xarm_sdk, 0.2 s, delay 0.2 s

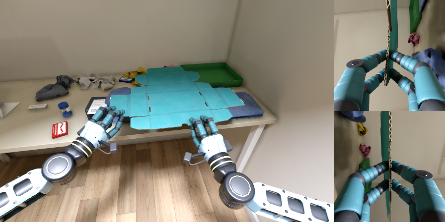R 514 -175 969, 98 13 14, -14 0 99, 0, tips 19 -5 130, 19 6 130, -19 6 130, -19 -6 130. L 587 82 979, 81 -58 11, 14 0 -99, 0, tips 19 5 130, 19 -7 131, -19 -7 131, -19 5 130. Base. Head -9 38. Camera 138 -17 1323, 78 -12 -62, -16 -99 0
right.set_servo_cartesian([514.5, -175.0, 968.6, 82.1, 0.9, 97.4])
right.set_gripper_position(0)
right.move_thumb(18.6, -5.5, 129.6)
right.move_index(18.6, 6.4, 130.4)
right.move_middle(-18.6, 6.0, 130.3)
right.move_ring(-18.6, -5.9, 130.1)
left.set_servo_cartesian([587.0, 81.7, 979.1, -83.5, 4.6, -125.0])
left.set_gripper_position(0)
left.move_thumb(18.6, 5.0, 129.5)
left.move_index(18.6, -6.8, 130.9)
left.move_middle(-18.6, -6.9, 130.8)
left.move_ring(-18.6, 4.9, 130.2)
base.move(0.0, 0.0, 0.0)
head.move(-8.9, 38.0)

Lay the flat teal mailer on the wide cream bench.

right.set_servo_cartesian([514.6, -173.3, 968.8, 82.0, 1.1, 97.4])
right.move_thumb(18.6, 21.0, 112.1)
right.move_index(18.6, -34.7, 91.9)
right.move_middle(-18.6, -35.0, 92.3)
right.move_ring(-18.6, 34.4, 93.6)
left.set_servo_cartesian([587.0, 83.5, 979.0, -83.3, 4.5, -125.1])
left.move_thumb(18.6, -22.2, 109.6)
left.move_index(18.6, 35.1, 90.9)
left.move_middle(-18.6, 35.0, 92.6)
left.move_ring(-18.6, -34.3, 94.0)
base.move(4.7, 44.0, 0.0)
